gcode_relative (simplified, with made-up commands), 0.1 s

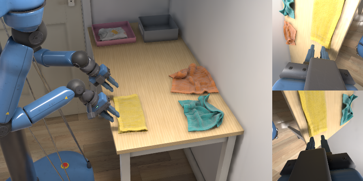R 352 -165 88, 65 -2 -76, 76 -3 65, 24. L 384 52 88, 65 -3 -76, -76 3 -65, 24. Base. Camera 210 -1325 1093, 16 79 -60, 98 -20 0

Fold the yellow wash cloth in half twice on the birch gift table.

T1 G91 G1 X-0.1 Y-0.1 Z2.3
T2 G91 G1 X0.0 Y0.0 Z2.3
